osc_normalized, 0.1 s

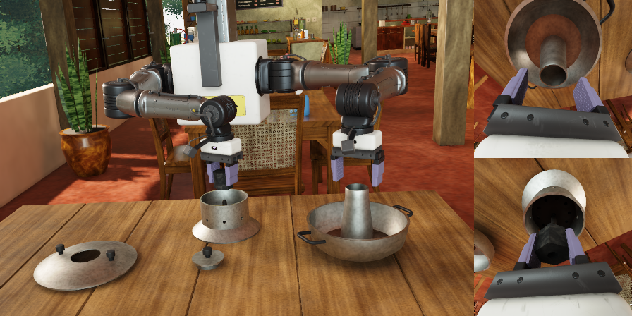R 500 148 142, 1 0 -100, -32 -95 0, 43. L 560 485 175, 0 0 -100, -31 -95 0, 80. Base. Camera 1611 530 526, -92 -28 -27, -27 96 -7

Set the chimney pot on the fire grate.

[0.005, -0.007, -0.043, 0.000, 0.000, 0.000, 0.30, -0.001, -0.001, -0.038, 0.000, 0.000, 0.000, -0.70, 0.000, 0.000, 0.000]
